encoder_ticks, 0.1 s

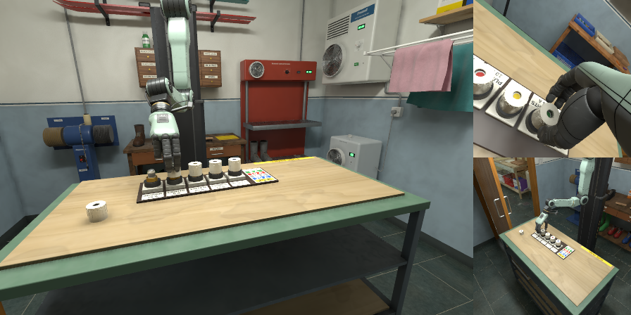R joints 19 -4 108 11 -68 -17, 534 -98 94, 0 0 -100, 100 -4 0, 47, tips 19 23 149, 31 89 150, 8 89 150, -13 48 79. Torso joints 835. Base. Camera 1236 -121 300, -91 31 -27, 32 95 -2
2261,2001,3271,2168,1277,1850,47,19,23,149,31,89,150,8,89,150,-13,48,79,835,0,0,2048

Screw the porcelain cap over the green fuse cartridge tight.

2307,2027,3243,2286,1224,1645,47,20,23,149,31,89,150,8,89,150,-13,48,79,835,0,0,2048
